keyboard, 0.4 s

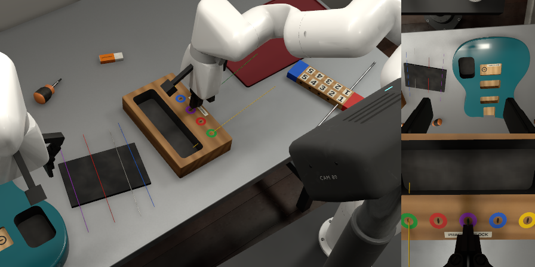R 69 1087 915, -7 100 -5, -59 0 81, 0. L -243 876 540, 0 100 0, -84 0 -54, 89. Camera 1164, 6 80 60, 100 -7 0

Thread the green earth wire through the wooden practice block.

R> a8 f4 s6 l1
